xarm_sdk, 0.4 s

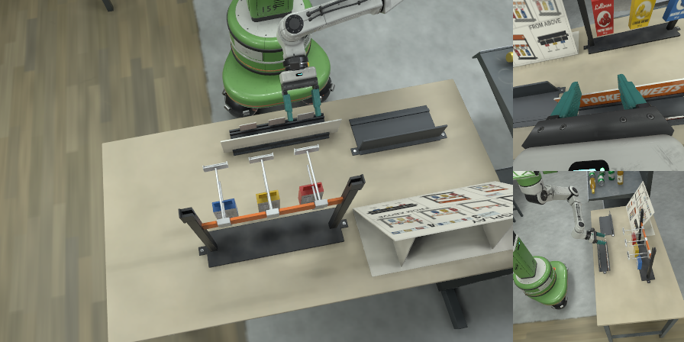R 708 -59 893, 86 -1 -51, -1 -100 0, 68. Base. Camera 1240 -252 1842, -38 3 -92, 19 98 -5
arm.set_servo_cartesian([707.6, -58.7, 893.3, -179.9, -59.6, -0.7])
arm.set_gripper_position(614)
base.move(0.0, 0.0, 0.0)

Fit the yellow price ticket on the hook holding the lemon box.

arm.set_servo_cartesian([647.9, -35.2, 850.1, -180.2, -48.5, -0.6])
